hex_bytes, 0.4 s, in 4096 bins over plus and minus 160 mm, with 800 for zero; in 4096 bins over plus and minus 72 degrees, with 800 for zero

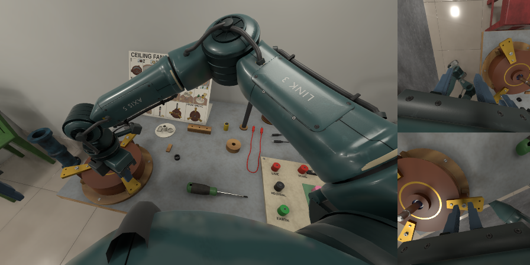R -220 406 219, 0 100 0, 88 0 -47, 18. L -406 324 102, 0 100 1, 45 -1 89, 46. Base. Head -18 46. Camera 506, 0 72 70, 100 0 0

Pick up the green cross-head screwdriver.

7FF8017F28087F6390D5380080080080080080093D800800800800800
